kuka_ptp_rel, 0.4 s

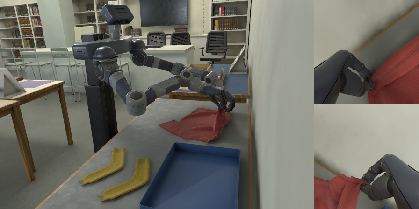R joints 31 68 -78 87 17 -62 59, 666 -103 168, 41 1 -91, 91 3 41, 0, tips 15 39 124, 21 50 125, 7 50 126, -12 47 122, -28 49 109. L joints 35 69 -85 60 50 -52 34, 678 226 27, 0 0 -100, -100 -1 0, 2, tips 16 -34 125, 22 -51 126, 8 -51 127, -13 -47 121, -27 -49 109. Torso joints 547. Base. Camera 766 -1325 599, -33 89 -32, 94 33 -5

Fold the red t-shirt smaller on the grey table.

R: PTP_REL {A1 0.75, A2 -4.27, A3 -2.70, A4 6.38, A5 -8.92, A6 -5.75, A7 6.15}
L: PTP_REL {A1 0.01, A2 0.07, A3 0.04, A4 0.03, A5 0.07, A6 -0.08, A7 -0.04}
L: GRIP(0.0)
SET_torso({t1 -0.8})
